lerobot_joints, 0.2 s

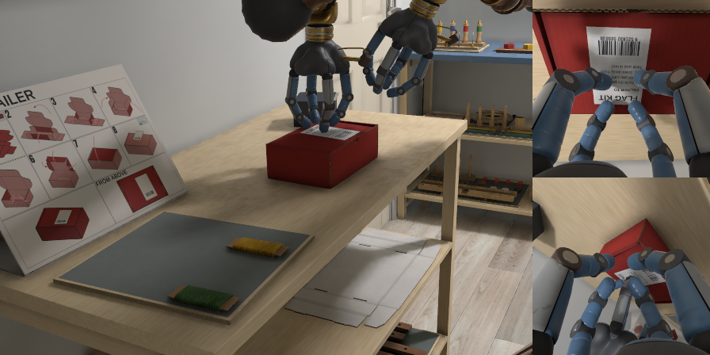R joints 78 48 -128 144 12 -95 -23, 451 -154 173, 46 3 -89, -3 100 2, 31, tips 0 -25 179, 25 0 179, 0 26 179, -25 0 179. L joints 24 55 -95 101 52 -92 30, 562 -47 107, 3 0 -100, -68 73 -2, 44, tips 0 36 182, 30 -1 179, 0 -28 179, -28 0 179. Torso joints 503. Base. Camera -83 1254 485, 49 -81 -33, -86 -51 -5
{"right_j1.pos": 77.7, "right_j2.pos": 48.4, "right_j3.pos": -128.0, "right_j4.pos": 144.5, "right_j5.pos": 12.0, "right_j6.pos": -95.2, "right_j7.pos": -22.6, "right_grip.pos": 16, "right_thumb_x.pos": 0.0, "right_thumb_y.pos": -24.9, "right_thumb_z.pos": 178.6, "right_index_x.pos": 25.0, "right_index_y.pos": 0.0, "right_index_z.pos": 178.8, "right_middle_x.pos": 0.3, "right_middle_y.pos": 25.5, "right_middle_z.pos": 178.5, "right_ring_x.pos": -25.4, "right_ring_y.pos": 0.1, "right_ring_z.pos": 178.7, "left_j1.pos": 24.1, "left_j2.pos": 54.5, "left_j3.pos": -94.9, "left_j4.pos": 101.1, "left_j5.pos": 52.4, "left_j6.pos": -92.0, "left_j7.pos": 30.5, "left_grip.pos": 22, "left_thumb_x.pos": 0.0, "left_thumb_y.pos": 35.9, "left_thumb_z.pos": 181.6, "left_index_x.pos": 30.1, "left_index_y.pos": -0.5, "left_index_z.pos": 179.4, "left_middle_x.pos": 0.3, "left_middle_y.pos": -27.6, "left_middle_z.pos": 178.5, "left_ring_x.pos": -28.1, "left_ring_y.pos": 0.1, "left_ring_z.pos": 178.8, "t1.pos": 503.3, "forward.pos": 0.0, "left.pos": 0.0, "turn_left.pos": 0.0}

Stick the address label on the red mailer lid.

{"right_j1.pos": 87.2, "right_j2.pos": 47.2, "right_j3.pos": -118.4, "right_j4.pos": 143.1, "right_j5.pos": 32.3, "right_j6.pos": -92.9, "right_j7.pos": -22.4, "right_grip.pos": 16, "right_thumb_x.pos": 0.0, "right_thumb_y.pos": -25.0, "right_thumb_z.pos": 178.6, "right_index_x.pos": 25.0, "right_index_y.pos": 0.1, "right_index_z.pos": 178.9, "right_middle_x.pos": 0.3, "right_middle_y.pos": 25.4, "right_middle_z.pos": 178.6, "right_ring_x.pos": -25.3, "right_ring_y.pos": 0.5, "right_ring_z.pos": 178.9, "left_j1.pos": 25.2, "left_j2.pos": 53.7, "left_j3.pos": -96.3, "left_j4.pos": 104.2, "left_j5.pos": 51.5, "left_j6.pos": -93.0, "left_j7.pos": 32.5, "left_grip.pos": 19, "left_thumb_x.pos": 0.0, "left_thumb_y.pos": 28.8, "left_thumb_z.pos": 179.3, "left_index_x.pos": 28.6, "left_index_y.pos": 0.0, "left_index_z.pos": 178.6, "left_middle_x.pos": 0.3, "left_middle_y.pos": -28.0, "left_middle_z.pos": 178.7, "left_ring_x.pos": -28.4, "left_ring_y.pos": 0.0, "left_ring_z.pos": 178.7, "t1.pos": 504.1, "forward.pos": -0.1, "left.pos": 0.0, "turn_left.pos": 0.0}
